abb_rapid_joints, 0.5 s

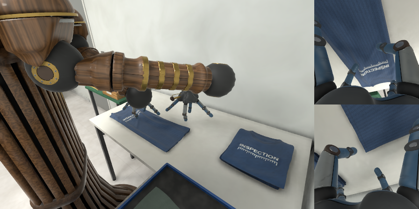R joints 14 78 -102 89 78 -78 31, 643 74 141, 0 0 -100, 69 72 0, 84, tips 0 -52 179, 144 0 159, 0 52 179, -146 0 157. L joints -62 68 122 140 -51 -88 -38, 379 303 106, 1 0 -100, -69 -73 -1, 85, tips 0 52 179, 146 0 158, 0 -52 179, -146 0 158. Torso joints 440. Base. Camera 188 -692 694, 28 84 -47, 93 -35 -8
T_ROB_R: MoveAbsJ [14.2,78.3,-102.0,89.4,78.0,-78.4,31.3], vmax, fine, tool0;
T_ROB_R: g_MoveTo 84.5;
T_ROB_R: Set_thumb [0.0,-52.0,178.9];
T_ROB_R: Set_index [144.2,0.0,159.3];
T_ROB_R: Set_middle [-0.1,52.1,179.2];
T_ROB_R: Set_ring [-146.3,0.0,157.4];
T_ROB_L: MoveAbsJ [-62.4,68.2,122.4,139.7,-51.2,-87.6,-37.8], vmax, fine, tool0;
T_ROB_L: g_MoveTo 84.8;
T_ROB_L: Set_thumb [0.0,52.2,178.7];
T_ROB_L: Set_index [146.0,0.0,157.5];
T_ROB_L: Set_middle [0.2,-52.3,178.6];
T_ROB_L: Set_ring [-146.0,0.0,157.6];
Set_torso [440.4];
Set_base [0.0,0.0,0.0];

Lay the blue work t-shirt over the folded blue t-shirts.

T_ROB_R: MoveAbsJ [1.0,76.9,-100.7,83.3,77.6,-78.1,29.9], vmax, fine, tool0;
T_ROB_R: g_MoveTo 84.6;
T_ROB_R: Set_thumb [0.0,-51.9,178.8];
T_ROB_R: Set_index [146.8,0.0,156.8];
T_ROB_R: Set_middle [-0.1,51.5,179.2];
T_ROB_R: Set_ring [-146.2,0.0,157.4];
T_ROB_L: MoveAbsJ [-64.7,70.9,129.7,142.6,-46.7,-83.9,-31.2], vmax, fine, tool0;
T_ROB_L: Set_thumb [0.0,52.3,178.7];
T_ROB_L: Set_index [146.0,0.0,157.6];
T_ROB_L: Set_middle [0.2,-52.4,178.5];
T_ROB_L: Set_ring [-145.6,0.0,157.9];
